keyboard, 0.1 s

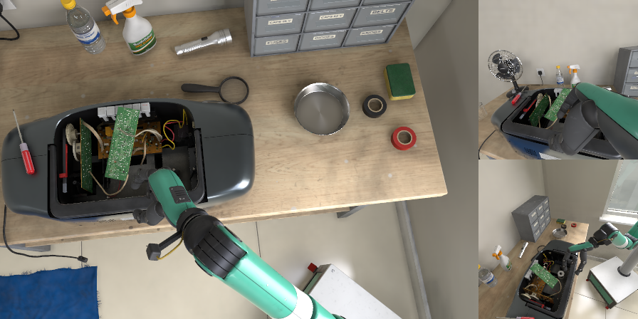R -217 915 159, -64 77 -1, -11 -7 99, 25, tips 22 27 154, 23 89 155, 9 54 93. Camera 1122, 0 97 26, 100 0 0

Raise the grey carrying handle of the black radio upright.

> a3 f6 s1 x1
